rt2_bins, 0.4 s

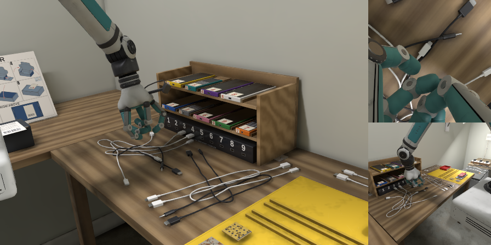R 526 122 75, 8 -27 -96, -99 5 -10, 32, tips 0 -30 133, -20 7 93, 18 24 133, 12 1 122, 10 -9 122. Base. Camera 159 -779 459, 45 82 -34, 86 -50 -7

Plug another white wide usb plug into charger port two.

0 129 128 100 96 109 128 197 128 128 128 128 128 128 128 128 128 128 127 124 128 128 125 128 128 128
